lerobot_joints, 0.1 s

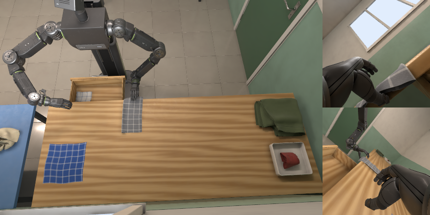R joints 69 62 -86 93 138 -53 -83, 477 -187 914, 1 35 -94, 4 94 35, 44, tips 13 11 105, 18 68 106, 3 68 105, -11 68 102, -23 69 92. L joints 15 60 -86 106 -85 -78 134, 396 248 793, 86 -5 -50, -50 2 -86, 61, tips 13 -3 105, 17 -76 105, 3 -77 105, -10 -75 102, -23 -75 92. Torso joints 723. Base. Camera 1063 432 2217, -38 2 -92, 5 100 0
{"right_j1.pos": 68.6, "right_j2.pos": 61.8, "right_j3.pos": -85.8, "right_j4.pos": 93.5, "right_j5.pos": 138.2, "right_j6.pos": -53.3, "right_j7.pos": -83.0, "right_grip.pos": 55, "right_thumb_x.pos": 12.6, "right_thumb_y.pos": 10.7, "right_thumb_z.pos": 104.7, "right_index_x.pos": 17.5, "right_index_y.pos": 68.0, "right_index_z.pos": 105.6, "right_middle_x.pos": 3.4, "right_middle_y.pos": 67.5, "right_middle_z.pos": 105.3, "right_ring_x.pos": -10.5, "right_ring_y.pos": 68.2, "right_ring_z.pos": 102.5, "right_little_x.pos": -23.1, "right_little_y.pos": 69.4, "right_little_z.pos": 91.7, "left_j1.pos": 14.9, "left_j2.pos": 59.6, "left_j3.pos": -86.0, "left_j4.pos": 105.6, "left_j5.pos": -85.2, "left_j6.pos": -78.5, "left_j7.pos": 134.2, "left_grip.pos": 75, "left_thumb_x.pos": 12.7, "left_thumb_y.pos": -3.2, "left_thumb_z.pos": 104.8, "left_index_x.pos": 17.5, "left_index_y.pos": -75.7, "left_index_z.pos": 105.3, "left_middle_x.pos": 3.5, "left_middle_y.pos": -77.1, "left_middle_z.pos": 105.1, "left_ring_x.pos": -10.4, "left_ring_y.pos": -74.5, "left_ring_z.pos": 102.1, "left_little_x.pos": -22.9, "left_little_y.pos": -75.4, "left_little_z.pos": 91.6, "t1.pos": 722.9, "forward.pos": 0.0, "left.pos": 0.0, "turn_left.pos": 0.0}

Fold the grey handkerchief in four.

{"right_j1.pos": 68.5, "right_j2.pos": 61.7, "right_j3.pos": -85.8, "right_j4.pos": 93.4, "right_j5.pos": 138.2, "right_j6.pos": -53.3, "right_j7.pos": -83.2, "right_grip.pos": 56, "right_thumb_x.pos": 12.7, "right_thumb_y.pos": 10.5, "right_thumb_z.pos": 104.7, "right_index_x.pos": 17.5, "right_index_y.pos": 68.2, "right_index_z.pos": 105.6, "right_middle_x.pos": 3.4, "right_middle_y.pos": 67.4, "right_middle_z.pos": 105.3, "right_ring_x.pos": -10.5, "right_ring_y.pos": 68.4, "right_ring_z.pos": 102.5, "right_little_x.pos": -23.1, "right_little_y.pos": 69.1, "right_little_z.pos": 91.7, "left_j1.pos": 12.7, "left_j2.pos": 60.6, "left_j3.pos": -83.9, "left_j4.pos": 107.3, "left_j5.pos": -86.0, "left_j6.pos": -78.1, "left_j7.pos": 133.5, "left_grip.pos": 68, "left_thumb_x.pos": 12.7, "left_thumb_y.pos": -9.2, "left_thumb_z.pos": 104.9, "left_index_x.pos": 17.5, "left_index_y.pos": -71.7, "left_index_z.pos": 105.3, "left_middle_x.pos": 3.5, "left_middle_y.pos": -74.1, "left_middle_z.pos": 105.1, "left_ring_x.pos": -10.4, "left_ring_y.pos": -70.5, "left_ring_z.pos": 102.1, "left_little_x.pos": -22.9, "left_little_y.pos": -72.4, "left_little_z.pos": 91.6, "t1.pos": 724.0, "forward.pos": 0.2, "left.pos": 0.0, "turn_left.pos": 0.0}
